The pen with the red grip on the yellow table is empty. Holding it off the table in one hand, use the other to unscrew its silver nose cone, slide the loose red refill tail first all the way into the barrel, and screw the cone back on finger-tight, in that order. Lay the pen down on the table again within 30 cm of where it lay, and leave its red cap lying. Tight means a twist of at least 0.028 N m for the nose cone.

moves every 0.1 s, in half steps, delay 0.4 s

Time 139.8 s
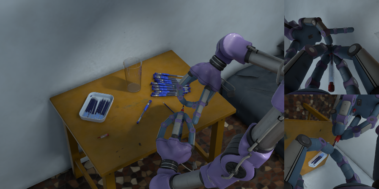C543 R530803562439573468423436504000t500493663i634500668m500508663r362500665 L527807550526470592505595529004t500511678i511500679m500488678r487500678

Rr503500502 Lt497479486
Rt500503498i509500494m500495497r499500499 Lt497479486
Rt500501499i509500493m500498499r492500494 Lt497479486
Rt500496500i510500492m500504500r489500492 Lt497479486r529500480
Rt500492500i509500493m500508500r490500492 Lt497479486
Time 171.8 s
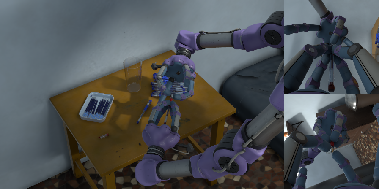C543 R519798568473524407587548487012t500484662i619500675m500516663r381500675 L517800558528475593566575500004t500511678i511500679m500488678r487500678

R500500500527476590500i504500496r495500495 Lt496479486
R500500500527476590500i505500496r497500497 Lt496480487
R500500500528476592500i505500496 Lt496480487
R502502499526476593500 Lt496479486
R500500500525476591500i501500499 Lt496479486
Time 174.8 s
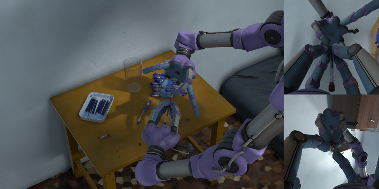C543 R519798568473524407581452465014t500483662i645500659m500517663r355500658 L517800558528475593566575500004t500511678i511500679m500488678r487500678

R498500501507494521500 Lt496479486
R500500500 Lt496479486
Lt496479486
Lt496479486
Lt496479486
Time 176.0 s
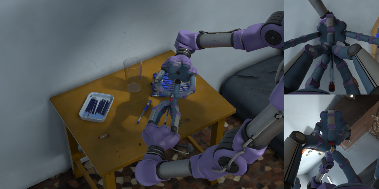C543 R519798568473524407596504473010t500485662i645500659m500515663r355500658 L517800558528475593566575500004t500511678i511500679m500488678r487501678

Rt500501498i501500499m500497497r501500501 Lt496479486
Rt500503496i498500502m500494494r505500505 Lt496479486
Rt500504496i493500506m500492494r508500506 Lt496479486m501527481
Ri490500508m500493495r508500506 Lt496479486r530500479
R500498500497502490500i490500508r508500506 Lt496479486
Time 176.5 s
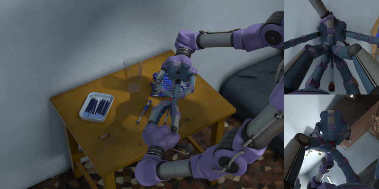C543 R519798568473524407596504473003t500489664i645500659m500512664r355500658 L517800558528475593566575500004t500511678i511500679m500488678r487501678

R500498500490508469500i492500506r508500505 Lt496479486
R500500500484514447500r508500505 Lt496479486
R500500500477520426500i497500502r508500505 Lt496479486
R500500500473522414500i498500501r508500505 Lt496479486
R500500500473522410500r508500505 Lt496479486
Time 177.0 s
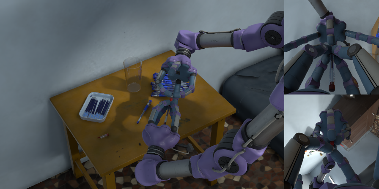C543 R519798568473524407596494471002t500489662i633500668m500511662r366500667 L517800558528475593566575500004t500511678i511500679m500488678r487500678

R500500500472522408500i498500501r509500505 Lt496479486m500527481
R502500499472524408500i496500502r509500504 Lt496479486
R500500500473524410500i495500503 Lt496479486
R500500500473522410500i495500503 Lt496479486
R500500500472522408500i495500502 Lt496479486
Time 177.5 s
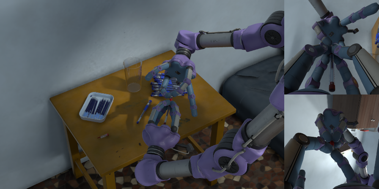C543 R519798568473523407555424465002t500489662i629500671m500511662r378500674 L517800558528475593566575500004t500511678i511500679m500488678r487500678

R500500500472522408500 Lt496479486
R502500499472522408500 Lt496479486
R499500498473522410500i495500502 Lt496479486
R499500498473524410500 Lt496479486
R500500500472524408500 Lt496479486
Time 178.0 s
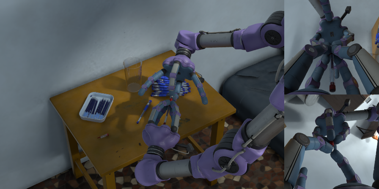C543 R519798568473523407480404482002t500489662i622500675m500510662r384500677 L517800558528475593566575500004t500511678i511500679m500488678r487500678

R502500499472522408500 Lt496479486
R500498500473522410500 Lt496479486i470501478
R499498498473522410500 Lt496479486
R500500500472524408500 Lt496479486
R500500500472524408500 Lt496479486
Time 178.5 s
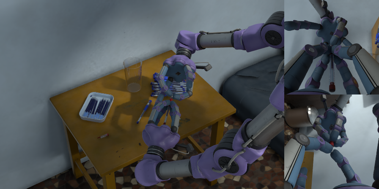C543 R519798568473523407413452513002t500489662i617500676m500510662r384500677 L517800558528475593566575500004t500511678i511500679m500488678r487500678

R500500500473524410500 Lt496479486
R500500500473522410500 Lt496479486
R500500500472522408500 Lt496479486
R499500498472524408500 Lt496479486
R499500498473524410500 Lt496479486
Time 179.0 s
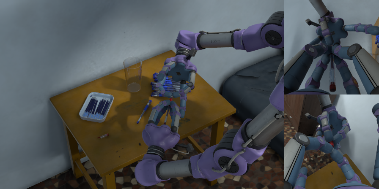C543 R519798568473524407418545535002t500489662i616500677m500510662r384500677 L517800558528475593566575500004t500511678i511500679m500488678r487500678

R502500499473524410500 Lt496478485i469501477m500528481r531501478
R500498500472522408500 Lt496477484i468501476m500529480r532501477
R500500500472522408500 Lt496477484
R497500499473524410500 Lt496477484
R500500500473524410500 Lt496477484
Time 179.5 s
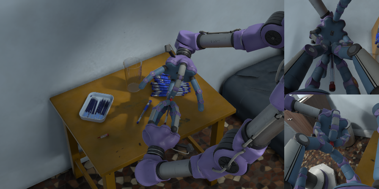C543 R519798567473524407481594529002t500489662i616500677m500511662r384500677 L517800558528475593566575500004t500511678i511500679m500488678r487500678

R502500499473524410500 Lt496478485i469501477m500527481r530500478
R500500500474522412500 Lt496479485i470501478r530500479
R500500500481516437500 Lt496479485
R499500498492506473500 Lt496479486
R500500500 Lt496479486
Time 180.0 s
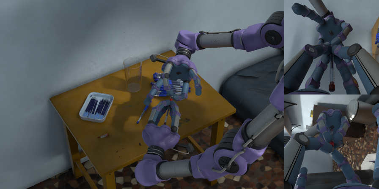C543 R519798568473523407563577501002t500489662i616500677m500511662r384500677 L517800558528475593566575500004t500511678i511500679m500488678r487500678

Lt496479486
R500500500m499494496 Lt496479486
Rt500502499m500497499 Lt496479486
Rt500499500m500501500 Lt496479486
Rt500497500m500503500 Lt496479486
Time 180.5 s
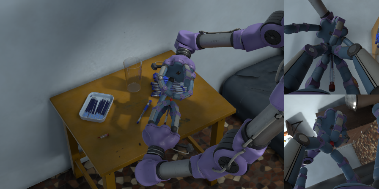C543 R519798567473524406587549488002t500489662i616500677m500511662r384500677 L517800558528475593566575500004t500511678i511500679m500488678r487500678

Rt500495500m500505500 Lt496479486
Rm500504500 Lt496479486
Ri508500496m500503500r491500496 Lt496479486
Rt500499500i519500490m500502500r484500491 Lt496479486
Rt500499500i520500488r483500490 Lt496479486
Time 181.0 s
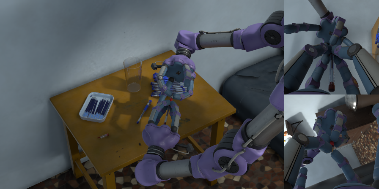C543 R519798568473524407586549488005t500487662i616500677m500512662r384500677 L517800558528475593566575500004t500511678i511500679m500488678r487500678

R500500500508494527500i516500489r484500489 Lt496479486i470500478
R500500500519484563500i511500491r488500492 Lt496479486
R500500500526478584500i509500493r492500494 Lt496479486r530501479
R500500500528478592500i506500495r494500496 Lt496479486
R500500500526478593500r495500496 Lt496479486m501527481
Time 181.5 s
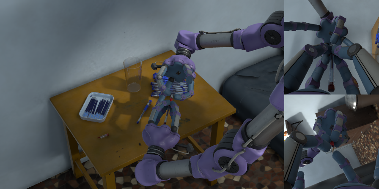C543 R519798567473524407585551489013t500484662i634500667m500516663r369500668 L517800558528475593566575500004t500511678i511500679m500488678r487500678

R500500500527476590500i501500499r496500497 Lt496479486
R500500500527476590500i501500499r497500498 Lt496479486i470501478
R500500500528476592500 Lt496479486
R498500501528478592500 Lt496479486
R500500500527478590500 Lt496479486
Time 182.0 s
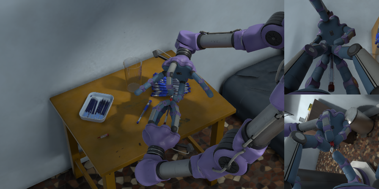C543 R519798567473524407514597520013t500484662i645500658m500516663r356500659 L517800558528475593566575500004t500511678i511500679m500488678r487500678

R502500499527476590500 Lt496479486
R500500500527476590500 Lt496479486m500527481
R500500500527476590500 Lt496479486
R500500500527476590500 Lt496479486
R498500501528476592500 Lt496479486
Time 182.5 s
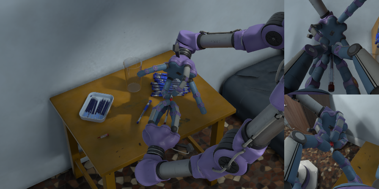C543 R519798567473524407433565536013t500484662i646500658m500516663r354500657 L517800558528475593566575500004t500511678i511500679m500488678r487500678

R498500501528476592500 Lt496479486
R500500500527478590500 Lt496479486
R500500500527478590500 Lt496479486
R500500500527476590500 Lt496479486
R500500500528476592500 Lt496479486
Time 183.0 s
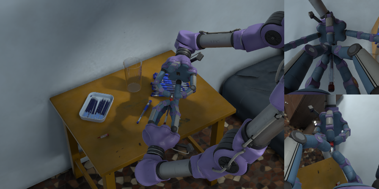C543 R519798567473524407404492525013t500484662i646500658m500516663r354500658 L517800558528475593566575500004t500511678i511500679m500488678r487500678

R500500500528476592500 Lt496479486
R500500500527478590500 Lt496479486
R498500501527478590500 Lt496479486
R500500500527478590500 Lt496479486
R500500500527476590500 Lt496479486
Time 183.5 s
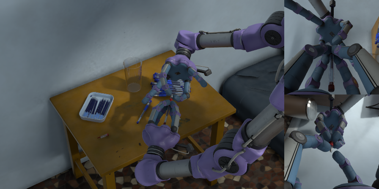C543 R519798567473524407443418496013t500484662i646500658m500516663r354500658 L517800558528475593566575500004t500511678i511500679m500488678r487500678

R500500500528476592500 Lt496479486r530500479
R500500500528478592500 Lt496479486
R502502499527478590500 Lt496479486
R500500500527478590500 Lt496479486
R498498501527476590500 Lt496479486
